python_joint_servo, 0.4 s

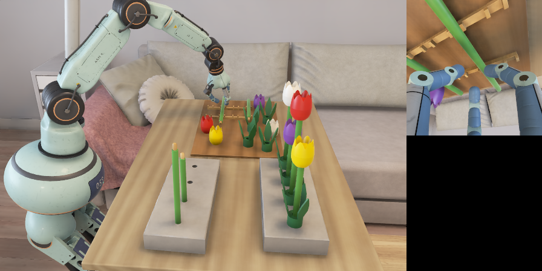R joints -33 29 89 11 36 -96, 483 380 75, 17 34 -93, -53 82 20, 34, tips 0 -25 147, 22 13 146, -21 13 146. Torso joints 240. Base. Camera 533 -1145 665, -8 89 -45, 100 8 -1
arm.servo_j([-0.581, 0.506, 1.547, 0.186, 0.624, -1.684])
arm.gripper.move(0.034)
arm.move_thumb(0.000, -0.025, 0.147)
arm.move_index(0.022, 0.013, 0.146)
arm.move_middle(-0.021, 0.013, 0.146)
torso.move(0.240)
base.move(0.000, 0.000, 0.000)

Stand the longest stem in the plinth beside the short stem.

arm.servo_j([-0.580, 0.536, 1.556, 0.199, 0.585, -1.698])
arm.gripper.move(0.035)
arm.move_index(0.021, 0.013, 0.146)
arm.move_middle(-0.022, 0.013, 0.146)
